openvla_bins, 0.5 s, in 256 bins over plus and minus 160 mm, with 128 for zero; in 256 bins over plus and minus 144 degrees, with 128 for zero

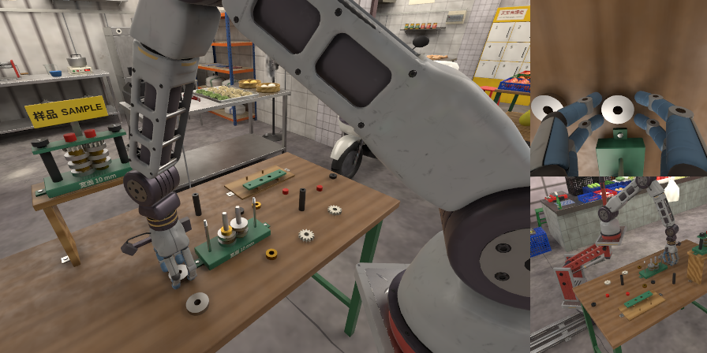R -211 228 628, 3 87 49, -64 -36 68, 46, tips 19 -31 147, 18 31 147, -18 31 146, -18 -31 146. Base. Camera 516, -2 -87 -49

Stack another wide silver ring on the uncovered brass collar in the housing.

128 129 128 128 128 128 62 128 135 128 128 121 128 128 121 128 128 135 128 128 128 128
